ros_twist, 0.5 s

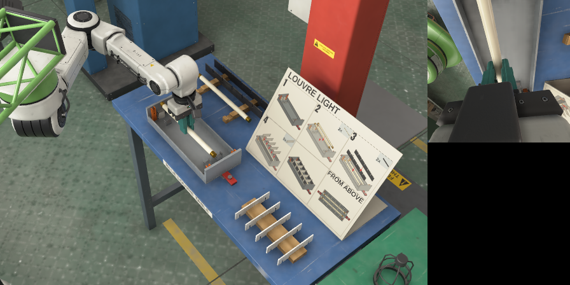R 643 -252 897, -2 -2 -100, 86 -52 0, 15. Base. Camera -341 -747 2061, 61 25 -75, 37 -93 -1

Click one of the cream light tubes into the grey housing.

twist: {linear: {x: -0.008, y: 0.002, z: -0.031}, angular: {x: 0.00, y: 0.00, z: 0.00}}
gripper: {position: 0.000}
cmd_vel: {linear: {x: 0.000, y: 0.000}, angular: {z: 0.000}}
